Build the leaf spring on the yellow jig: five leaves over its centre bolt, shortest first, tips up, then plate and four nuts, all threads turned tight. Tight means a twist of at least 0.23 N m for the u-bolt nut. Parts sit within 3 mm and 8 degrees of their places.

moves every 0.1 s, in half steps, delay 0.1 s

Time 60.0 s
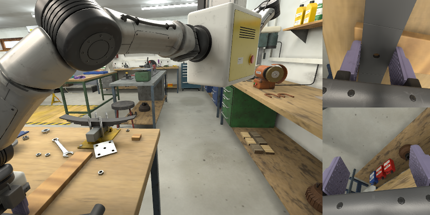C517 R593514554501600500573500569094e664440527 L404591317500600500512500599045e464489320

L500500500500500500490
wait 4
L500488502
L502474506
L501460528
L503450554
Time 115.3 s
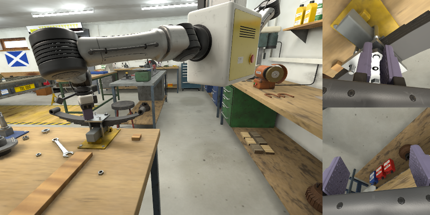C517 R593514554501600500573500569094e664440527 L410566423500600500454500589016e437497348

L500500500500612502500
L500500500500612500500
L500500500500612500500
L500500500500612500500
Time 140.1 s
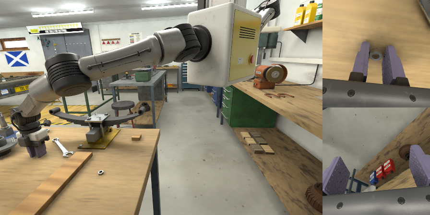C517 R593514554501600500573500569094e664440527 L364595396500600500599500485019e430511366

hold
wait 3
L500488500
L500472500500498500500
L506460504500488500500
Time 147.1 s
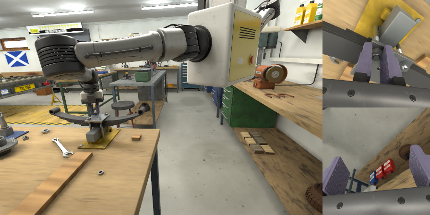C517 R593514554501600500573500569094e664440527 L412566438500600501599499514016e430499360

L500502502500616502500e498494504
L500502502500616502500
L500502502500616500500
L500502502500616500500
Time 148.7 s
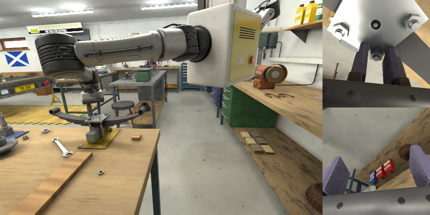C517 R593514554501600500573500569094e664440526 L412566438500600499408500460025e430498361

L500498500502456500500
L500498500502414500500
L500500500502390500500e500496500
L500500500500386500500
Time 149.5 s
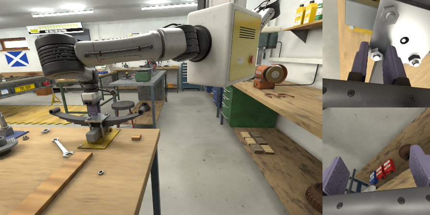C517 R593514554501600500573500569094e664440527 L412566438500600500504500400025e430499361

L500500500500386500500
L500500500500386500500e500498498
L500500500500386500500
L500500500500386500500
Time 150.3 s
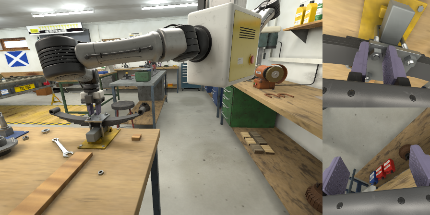C517 R593514554500600500573500569094e664440527 L412566438500600500600500497025e430500361

L500500500502386500500
L500500500500386500500
L500500500500386500500
L500500500500386500500
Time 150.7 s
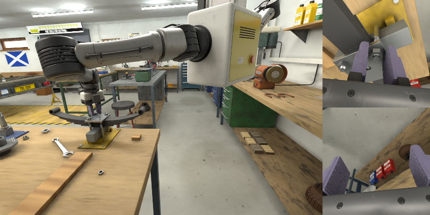C517 R593514554501600500573500569094e664440527 L412566438500600500563500577025e430500361

L500500500502386500500e500498500
L500500500502386500500
L500498500500386500500
L500500500500386498500
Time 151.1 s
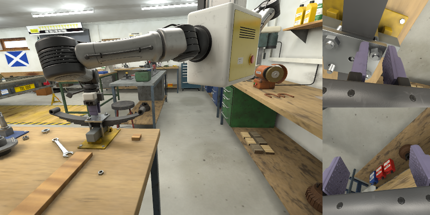C517 R592514554500600500573500569094e664440527 L412566438499600500488500599025e430500361

L500500500500386500500
L500500500500392500475e500498498
L500500500500430500500
hold
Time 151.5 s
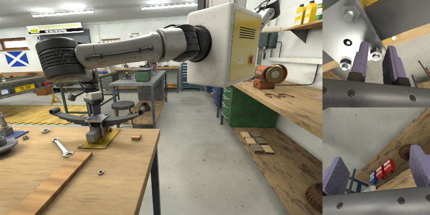C517 R593514554500600500573500569094e664440527 L412566438500600500423500564025e430501360

L500500500500496500500
L500502500
hold
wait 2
L500502500500544500500
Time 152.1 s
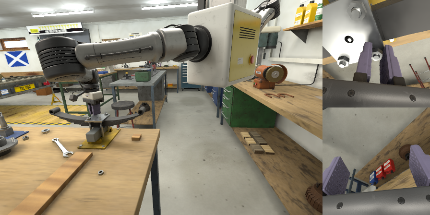C517 R593514554500600500573500569094e664440527 L412566438500600500420500560016e430500361

L500502500500590500500
L500502500500614500500
L500502500500616500500
L500502500500614500500e498494504
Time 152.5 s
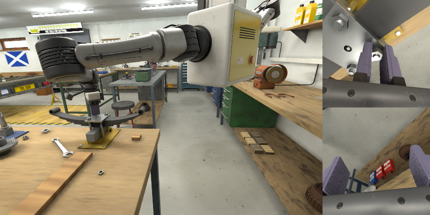C517 R592514554500600500573500569094e664440527 L412566438500600500457500590016e430501360

L500502500500616500500
L500502500500616500500
L500502500500614500500
L500502500500614500500
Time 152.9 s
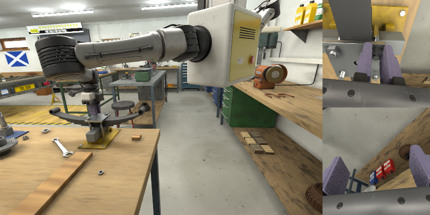C517 R593514554500600500573500569094e664440527 L412566438500600500536500593016e430500361

L500502500500614500500
L500502500500614500500e498494504
L500502500500614500500
L500502500500614500500
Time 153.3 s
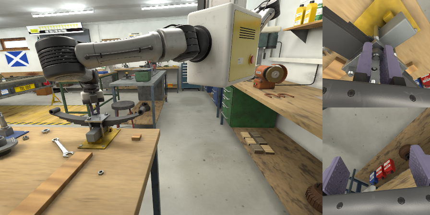C517 R592514554500600500573500569094e664440527 L412566438500600500592500539016e430500361

L500502500500614500500
L500502500500614500500
L500502500500614500500
L500502500500614500500e498492504
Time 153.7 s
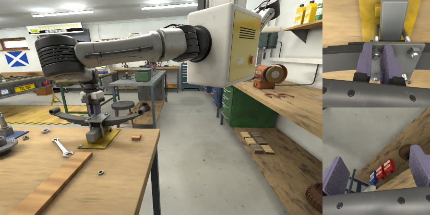C517 R592514554500600500573500569094e664440526 L412566438500600500592500460016e430499361

L500502500500614500500
L500502500500614500500
L500502500500614500500
L500502500500614500500
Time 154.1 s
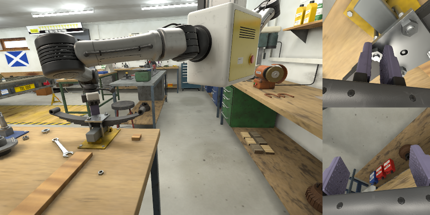C517 R592514554500600500573500569094e664440527 L412566438500600500535500406016e430498361

L500502500500614502500
L500502500500616502500
L500502500500614500500
L500502500500614500500e498494504
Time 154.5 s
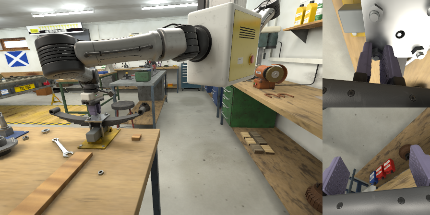C517 R592514554500600500573500569094e664440527 L412566438500600500457500410016e430499361

L500502500500606500510
L500502500500570500509
hold
L500502500500506500500
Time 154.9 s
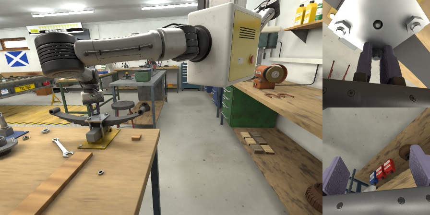C517 R592514554500600500573500569094e664440527 L412566438500600500409500458016e430498361

hold
hold
L500498500500490500500
L500498500500454500500
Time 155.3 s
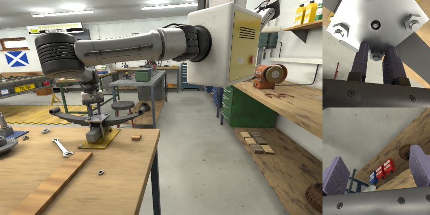C517 R593514554500600500573500569094e664440527 L412566438500600500408500461025e430498361

L500500500500414500500
L500502500500392500500
L500500500500386500500
L500500502500386500500
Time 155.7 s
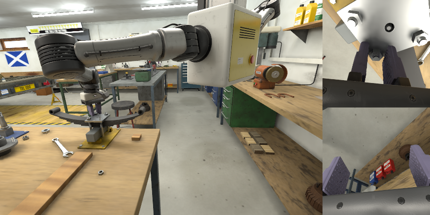C517 R593514554501600500573500569094e664440527 L412566438500600500438500421025e430499361

L500500500500386500500e498496504
L500500500500386500500
L498498500500386500500
L500500500500386500500
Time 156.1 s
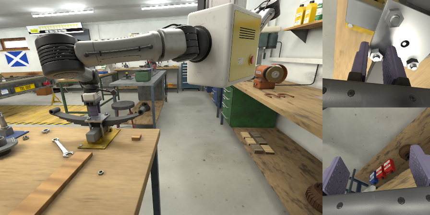C517 R593514554501600500573500569094e664440526 L412566438500600500504500400025e430498361

L500500500500386500500
L500500500500386500500
L500500500500386500500
L500500500500384500500e500498500
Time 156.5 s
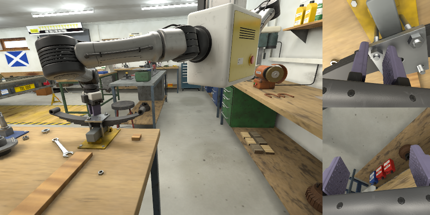C517 R593514554500600500573500569094e664440526 L412566438500600500581500441025e430499361

L500500500500386500500
L500500500500386500500
L500502500500386500500
L500500500500386500500
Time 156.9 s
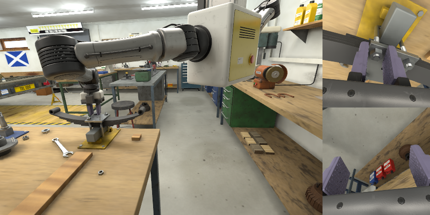C517 R592514554500600500573500569094e664440527 L412566438500600500598500518025e430500361

L500500500500386500500e500498498
L500500500502386500500
L500500500502386500500
L500500500500386500500
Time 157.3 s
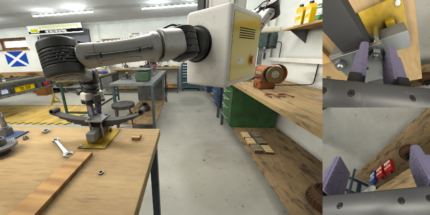C517 R593514554500600500573500569094e664440527 L412566438500600500555500583025e430500361

L500500500500386500500
L500500500500386500500e500498500
L500500500500386500500
L500498500500386500500
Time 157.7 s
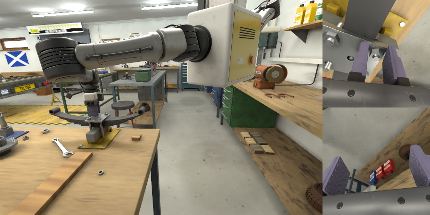C517 R593514554500600500573500569094e664440527 L412566438500600500478500598025e430501360

L500500500500392500500
L500500500502430500500
L500500500500472500500
hold
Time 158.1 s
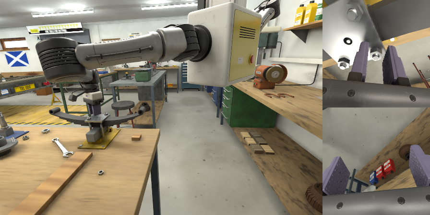C517 R593514554501600500573500569094e664440527 L412566438500600500421500561025e431501360

L500500500500500500475
hold
hold
hold
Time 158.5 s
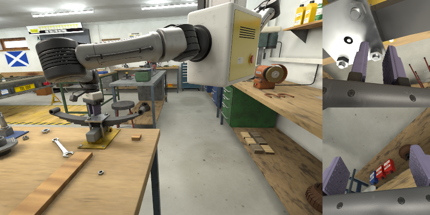C517 R593514554501600500573500569094e664440527 L412566438500600500419500559025e431501360

hold
hold
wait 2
L500500502500546500500
L500500502500590500500e498494502
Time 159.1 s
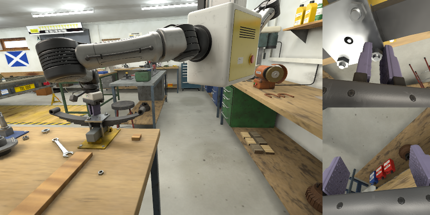C517 R593514554501600500573500569094e664440527 L412566438500600500420500559016e431501360

L500500502500612500500
L500500500500614500500
L500500500500614500500
L500500500500614500500
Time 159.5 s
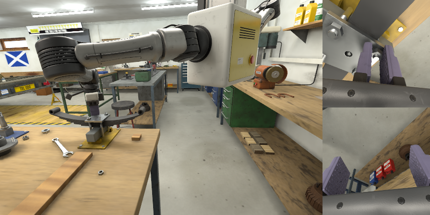C517 R592514554500600500573500569094e664440526 L412566438500600500477500597016e430500360

L500500500500614500500
L500500500500614500500e498490502
L500500500500614500500
L500500500500614500500
